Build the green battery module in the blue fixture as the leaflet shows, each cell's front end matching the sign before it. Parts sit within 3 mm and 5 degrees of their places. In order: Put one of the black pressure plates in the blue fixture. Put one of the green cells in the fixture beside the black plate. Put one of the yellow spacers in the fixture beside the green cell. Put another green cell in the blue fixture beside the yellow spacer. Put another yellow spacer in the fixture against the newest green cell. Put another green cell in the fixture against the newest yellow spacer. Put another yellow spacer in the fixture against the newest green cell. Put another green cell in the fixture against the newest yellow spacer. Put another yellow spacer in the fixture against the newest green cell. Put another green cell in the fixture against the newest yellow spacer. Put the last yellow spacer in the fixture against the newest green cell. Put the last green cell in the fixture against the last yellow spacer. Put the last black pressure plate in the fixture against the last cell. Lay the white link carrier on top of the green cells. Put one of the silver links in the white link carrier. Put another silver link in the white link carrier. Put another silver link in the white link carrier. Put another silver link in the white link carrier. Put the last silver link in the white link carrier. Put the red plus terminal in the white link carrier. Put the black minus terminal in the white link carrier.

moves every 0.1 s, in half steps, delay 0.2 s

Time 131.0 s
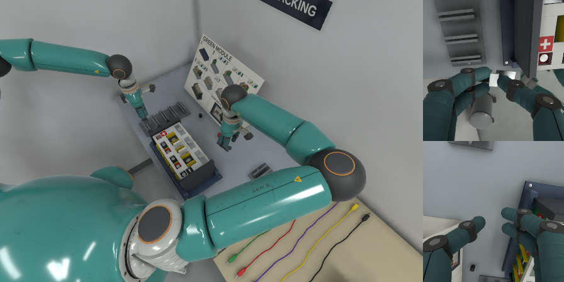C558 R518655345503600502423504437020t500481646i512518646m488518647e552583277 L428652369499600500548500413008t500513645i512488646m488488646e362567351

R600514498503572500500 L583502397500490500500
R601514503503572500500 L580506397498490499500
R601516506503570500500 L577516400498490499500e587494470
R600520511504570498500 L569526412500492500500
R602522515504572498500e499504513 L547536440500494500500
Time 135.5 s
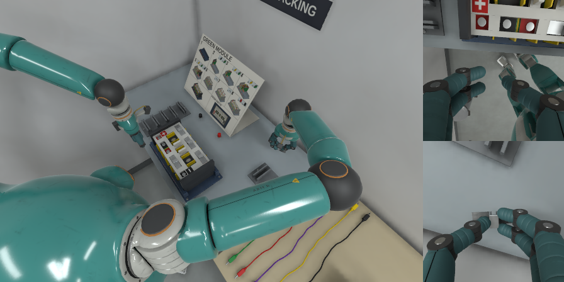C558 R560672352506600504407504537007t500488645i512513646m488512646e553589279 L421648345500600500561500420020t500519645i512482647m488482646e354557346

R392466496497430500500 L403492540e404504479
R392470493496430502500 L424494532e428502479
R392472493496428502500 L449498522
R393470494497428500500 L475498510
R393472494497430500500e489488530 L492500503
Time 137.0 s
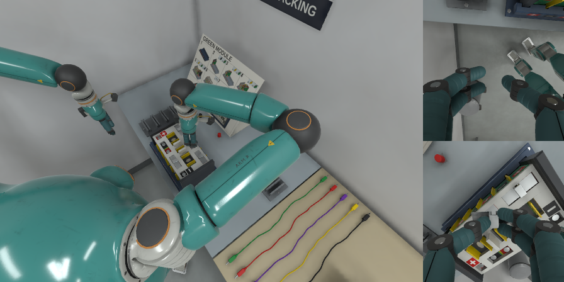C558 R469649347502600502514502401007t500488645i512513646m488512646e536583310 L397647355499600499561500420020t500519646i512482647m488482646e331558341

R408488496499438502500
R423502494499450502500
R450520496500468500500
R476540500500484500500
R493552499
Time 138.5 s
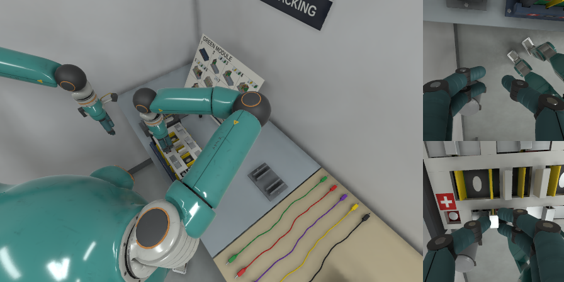C558 R449659348501600500558500419007t500488645i512513646m488512646e519591327 L397647355499600499561500420020t500519646i512482647m488482646e331558341

R497508497
R498506499
R500506500
hold
hold
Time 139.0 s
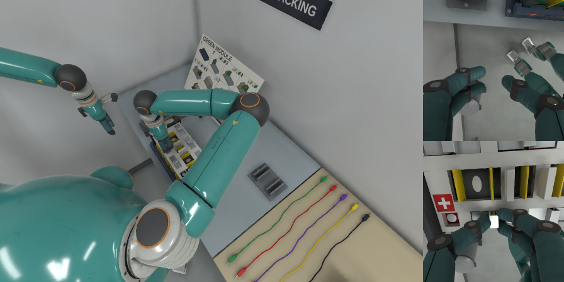C558 R448661347501600500558500419007t500488645i512513646m488512646e519592327 L397647355499600499561500420020t500519646i512482647m488482646e331558341

R500500500t500506498i500496499m500495498
Rt500502499i500499499m500498499
Rt500499500i500501500m500501500
Rt500498500i500502500m500502500
Rt500497500i500503500m500504500
R500494500t500497500i500504500m500504500
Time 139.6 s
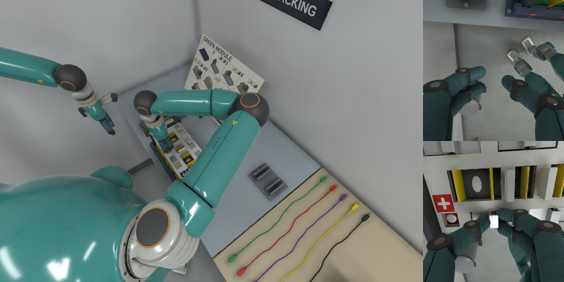C558 R448661347501600500558500419010t500486645i512514646m488513646e519592327 L397647355499600499561500420020t500519646i512482647m488482646e331558341

R502472501i500502500
R503450503t500497500m500503500
R513446509t500497500i500501500e509464487
R531456519i500501501
R562474536500498500500
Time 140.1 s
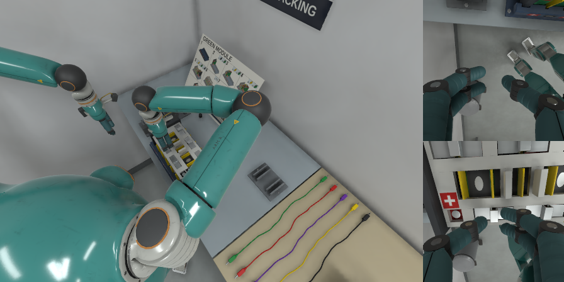C558 R450653348501600501558500419018t500482645i512517646m488518646e520587326 L397647355499600499561500420020t500519646i512482647m488482646e331558341

R588492551
R603506559
R604516560
R603526559
R599536557
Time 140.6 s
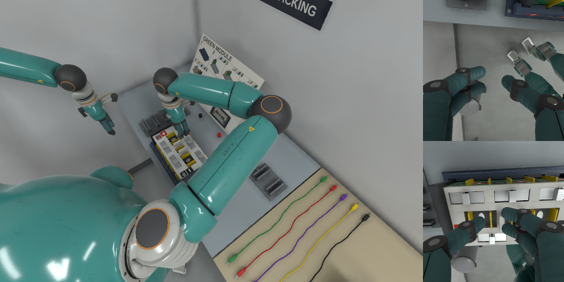C558 R473651361500600500559500419020t500481645i512518647m488518646e532587316 L397647355499600499561500420020t500519646i512482647m488482646e331558341

R596548555501498498500
R591558551e512524492
R578572545e506528500
R562580536
R537570522
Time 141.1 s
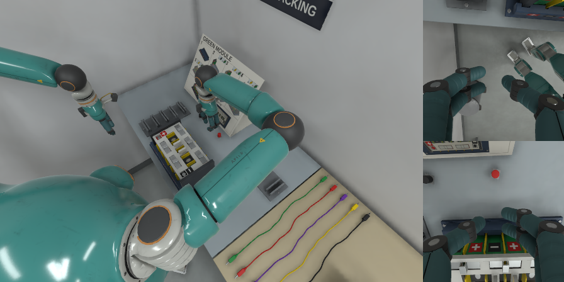C558 R498665375501600500559499420020t500481645i512518647m488518646e536594313 L397647355499600499561500420020t500519646i512482647m488482646e331559341

R516554509
R503530503
hold
hold
hold
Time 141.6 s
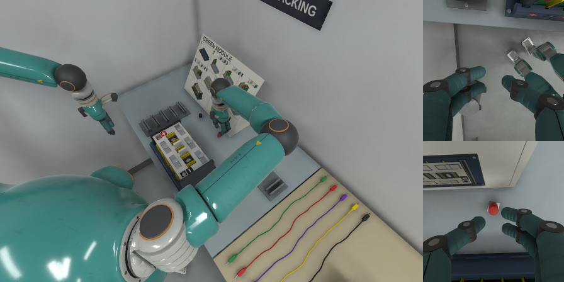C558 R503677378501600500560499420020t500481645i512518647m488518646e536600314 L397646355499600499561500420020t500519646i512482647m488482646e331558341

R500502500t500499500i500502500m500501500
R500506500
R500524500500502500500
R501544498499504502500
R500546500
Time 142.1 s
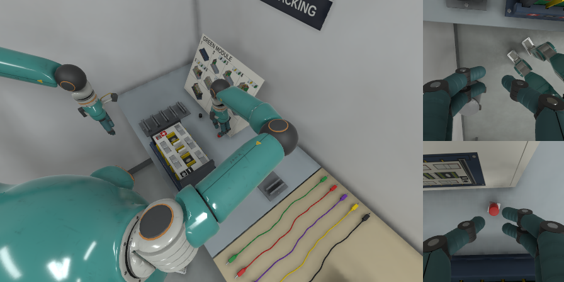C558 R503679378501600500559499419022t500480645i512520647m488519646e536601314 L397647355499600499561500420020t500519646i512482647m488482646e331558341

R500534500
R500516500
R500506500
hold
hold
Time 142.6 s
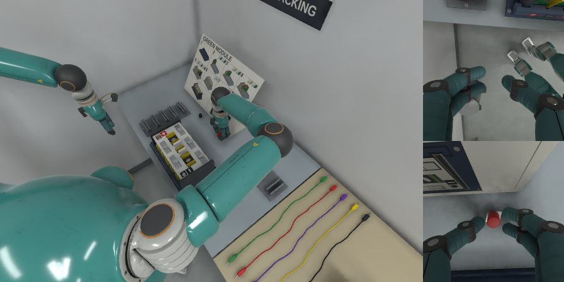C558 R503686378500600500558499419023t500480645i512520647m488519646e535605315 L397647355499600499561500420020t500519646i512482647m488482646e331558341

Rt500504500i500496500m500497500
R500502500i500495500m500496500
Rt500504500i500495500
Rt500504500i500495500m500496500
Rt500504500i500495500m500496500
Rt500504500i500495500m500496500
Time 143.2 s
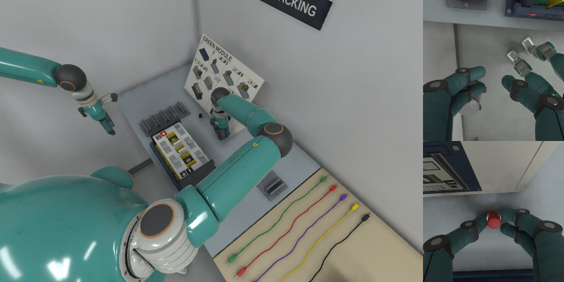C558 R503687378501600500558499419014t500484645i512515647m488515646e535606315 L397647355499600499561500420020t500519646i512482647m488482646e331559341

Rt500504500i500494500m500496500
R500494500t500499500i500499499m500495500
R500470500t500502499i500498499m500499500
R497440500500502500500t500506498i500496498m500497499
R480414496500512500500t500509496i500494498m500497498
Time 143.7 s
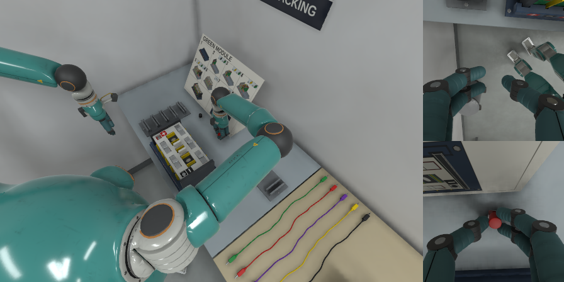C558 R503683378501600500558499419009t500486646i512512647m488512647e535604314 L397647355499600499561500420020t500519646i512482647m488482646e331559341

R457406486500524500500t500507497i500495498
R433414479500540500500t500506498i500494498m500496498
R413428474498552499500m500495498
R400444471498558499500t500506498i500493498e470464525
R395456469500562500500t500507497m500494498
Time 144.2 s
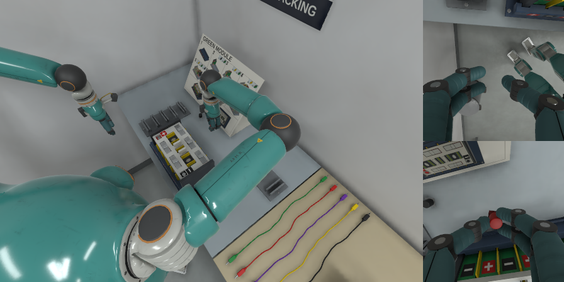C558 R490662374501600500533500406007t500488645i512511647m488512646e534594315 L397647355499600499561500420020t500519646i512482647m488482646e331559341

R392466469500566500500t500508497
R390476467497568500500i500493497
R389482466499568502500
R389488466500568500500
R397498468500564500500
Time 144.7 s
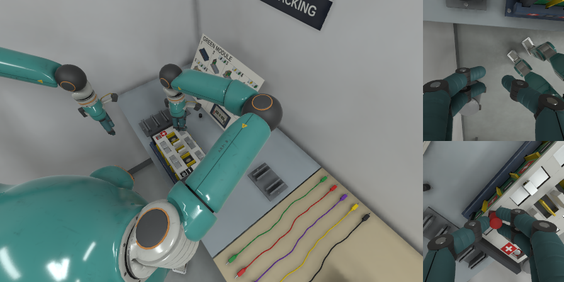C558 R460653366501600501474501404006t500488645i512511647m488511646e522588325 L397647355499600499561500420020t500519646i512482647m488482646e331558341

R412510473500556500500
R442522484500536500500
R473528492500518500500
R493520496
R498506499500502503500
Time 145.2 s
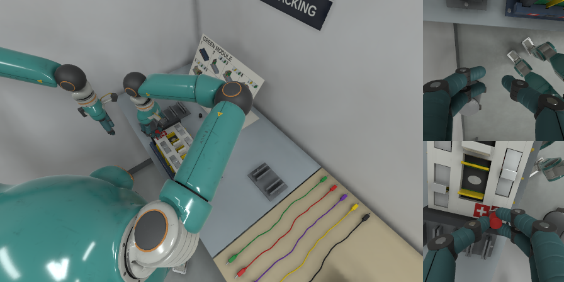C558 R440657360502600501437502422006t500488645i512511647m488511646e508588333 L397647355499600499561500420020t500519646i512482647m488482646e331558341

R500500500
hold
hold
R503504500498502499500
R503508500498506499500
R503508500
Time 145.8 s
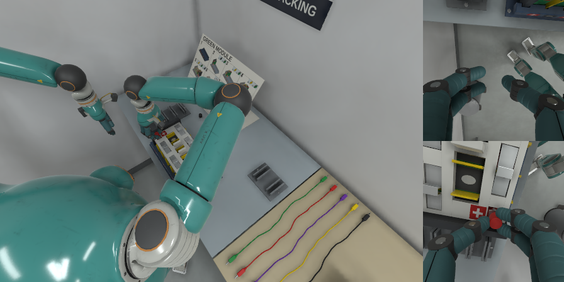C558 R440658360501600501436501423006t500488645i512511647m488511646e509589333 L397647355499600499561500420020t500519646i512482647m488482646e331558341

R500506500
R497508503
R496510502
R499508502
R500506500
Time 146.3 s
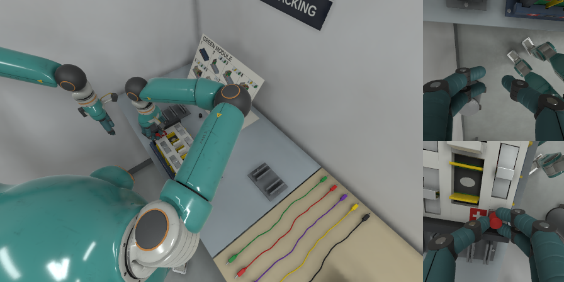C558 R440660360502600501434501425006t500488645i512511647m488511646e508591333 L397647355499600499561500420020t500519646i512482647m488482646e331558341

hold
hold
Rt500506497i500495498m500496498
R500500500t500502499i500498499m500498499
Rt500499500i500501500m500501500
Rt500498500i500502500m500502500
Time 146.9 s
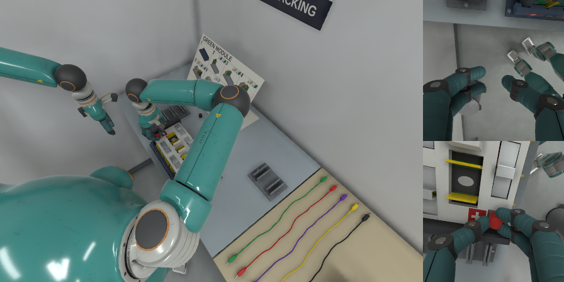C558 R440661360501600501434501425006t500488645i512511647m488511646e508591333 L397647355499600499561500420020t500519646i512482647m488482646e331558341

Rt500497500i500503500m500504500
R502496501i500503500
R505474504500498500500t500498500e503478497
R509454514501492498500i500502500
R532452542502476494500
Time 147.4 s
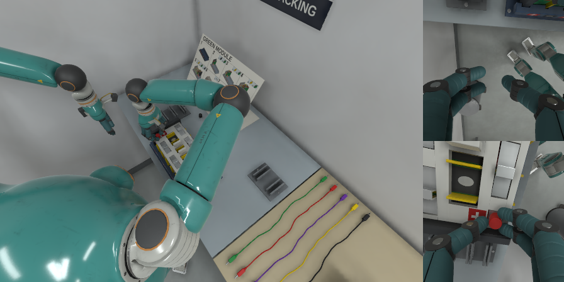C558 R440660360502600500434501424013t500484645i512514647m488515646e508589333 L397647355499600499561500420020t500519646i512482647m488482646e331558341

R557464574501458490500
R574482592501446487500
R577498597501440487500
R579512598499440486500
R576526596498442485500
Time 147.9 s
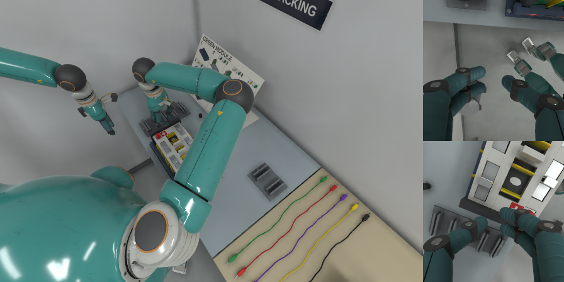C558 R454651377509600503463506407015t500484645i512516647m488516646e509586332 L397647355499600499561500420020t500519646i512482647m488482646e331558341

R573542593498444485500t500499500
R568558589496446486500
R559578576496454489500
R545590558498464490500
R526582534501478493500
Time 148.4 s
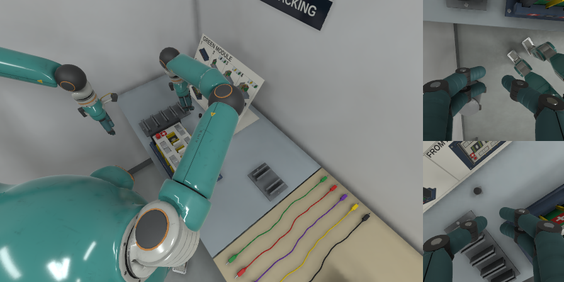C558 R474661401519598505514502401016t500483645i512516647m488516646e502596336 L397647355499600499561500420020t500519646i512482647m488482646e331558341

R509564514503490497500
R502536504501496498500
hold
hold
hold
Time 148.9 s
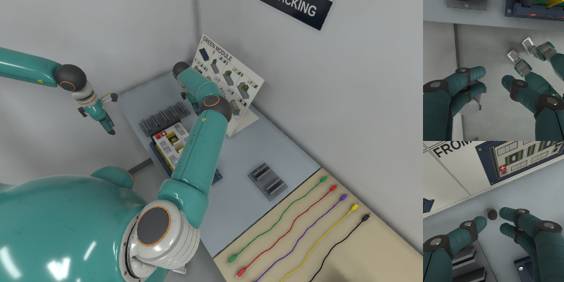C558 R480676408523597507528500404016t500483645i512516647m488516646e497604338 L397646355499600499561500420020t500519646i512482647m488482646e331558341

Rt500497500i500504500m500504500
R499506502
R499526502500502500500
R497546503500504500500
R499546502
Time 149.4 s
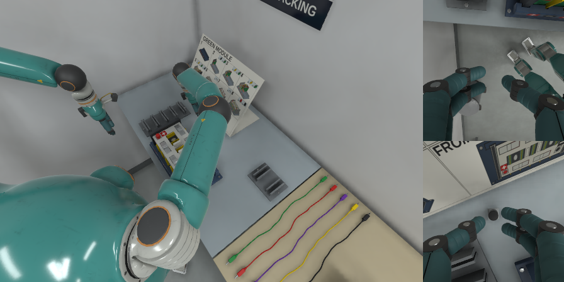C558 R479679408523597507528500404022t500480645i512519647m488519646e497606338 L397647355499600499561500420020t500519646i512482647m488482646e331558341

R499534502
R502518501
R500506500
hold
hold
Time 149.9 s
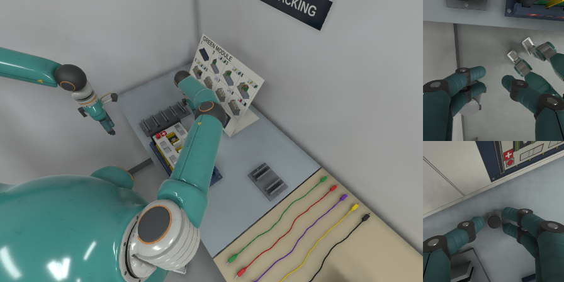C558 R479687408523597506526500404023t500480645i512520647m488520646e494610338 L397647355499600499561500420020t500519646i512482647m488482646e331558341

Rt500504500i500495500m500497500
Rt500505500m500496500
R500500500500498500500i500494499
Rt500505500i500494499m500496500
Rt500505500i500494500m500496500
Rm500496500
Rt500499500i500501500m500496500
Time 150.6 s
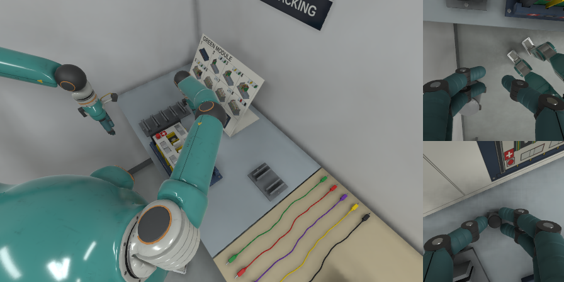C558 R479687408523597507527500404012t500485645i512513646m488515646e494610338 L397647355499600499561500420020t500519646i512482647m488482646e331558341

R501494498t500502499i500498499m500499500
R501466496500502500500t500506498i500495498m500498499
R501432490502506501500t500509497i500493498m500496498
R498406469500514503500t500509496i500492497m500495498
R495400442497522503500i500491497m500495498
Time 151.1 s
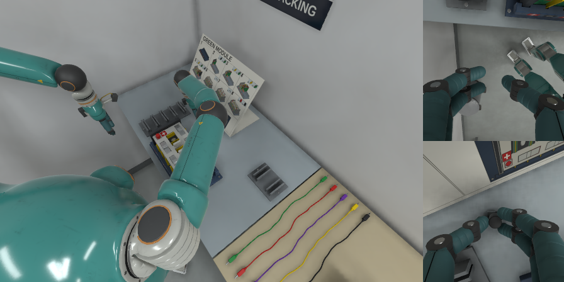C558 R479679407523597507525501403008t500488645i512513647m488512646e498606338 L397647355499600499561500420020t500519646i512482647m488482646e331558341

R492406418499532504500t500508497m500495498
R492422400499540504500e566436465
R490438387497544503500
R488450380497548503500
R488462377497550503500
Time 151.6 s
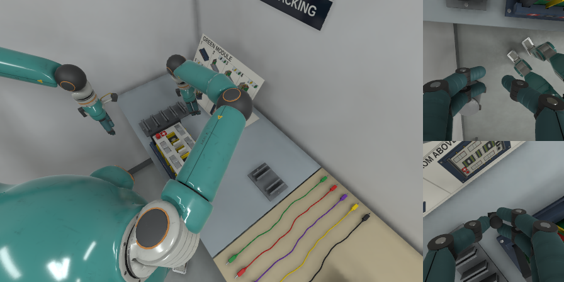C558 R477658388520598502499502400007t500488645i512512647m488512646e515588329 L397647355499600499561500420020t500519646i512482647m488482646e331558341

R488470375496552502500
R487480372496552499500
R487486372496552499500
R486494371496552499500
R486502373496552499500e526482470
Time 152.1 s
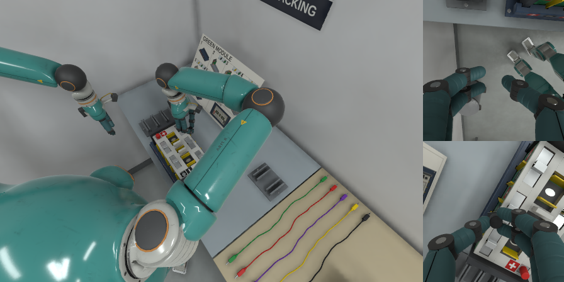C558 R473649351517598492451502413006t500488645i512512647m488512646e527582319 L397647355499600499561500420020t500519646i512482647m488482646e331558341

R488514377494552498500
R489524389494546498500
R491534423496532499500
R495538461497516500500
R496526486497506500500t500506498i500492497m500497499
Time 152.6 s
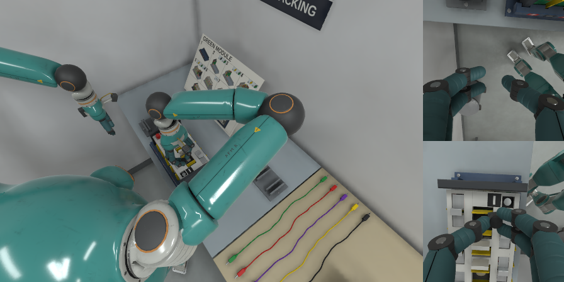C558 R470654321514598484420502440006t500488645i512512647m488512646e532580313 L397647355499600499561500420020t500519646i512482647m488482646e331558341

Rt500505498i500493497m500498499
R500502500
Rm500498500
R502502501
R500506503501492498500
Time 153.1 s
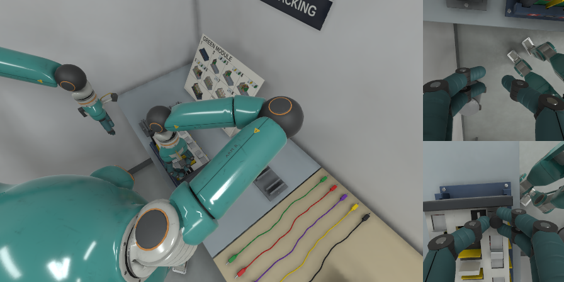C558 R469657319513598482418501442007t500488645i512512647m488512646e532583314 L397647355499600499561500420020t500519646i512482647m488482646e331558341

R499510504501486498500
R500510503
R502508501
R499508502t500506498m500497499
R499510502
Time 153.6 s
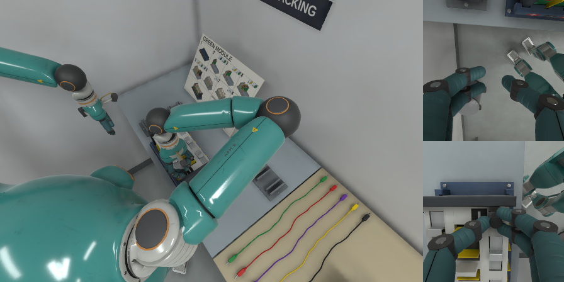C558 R469659320515597484422502437007t500488645i512512647m488512646e532584315 L397647355499600499561500420020t500519646i512482647m488482646e331558341

R499508502
R500506500
Rt500507497i500493498
Rt500508497i500492498m500497499
Rt500509496i500492497
